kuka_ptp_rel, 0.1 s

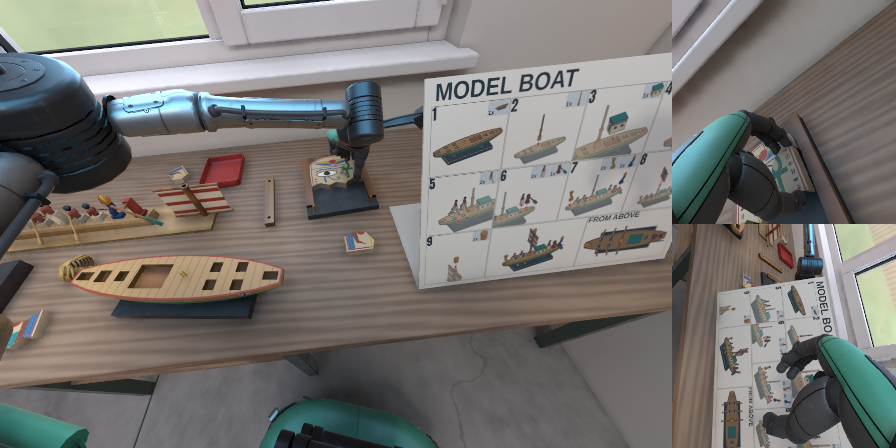R joints 73 114 -28 121 136 -68 -59, 421 -339 246, 33 -11 -94, 34 94 2, 49, tips 15 15 124, 24 78 125, 6 79 125, -10 41 66, -22 39 59. L joints 117 26 -104 93 52 -79 93, 660 74 43, 12 7 -99, -94 -32 -13, 50, tips 15 -13 124, 24 -79 125, 7 -79 125, -10 -42 56, -22 -42 51. Torso joints 108. Base. Camera 224 17 367, 62 16 -77, 18 -98 -6

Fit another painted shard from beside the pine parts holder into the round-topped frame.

L: PTP_REL {A1 0.09, A2 -0.17, A3 -0.32, A4 -0.14, A5 -0.03, A6 0.09, A7 0.10}
L: GRIP(35.4)
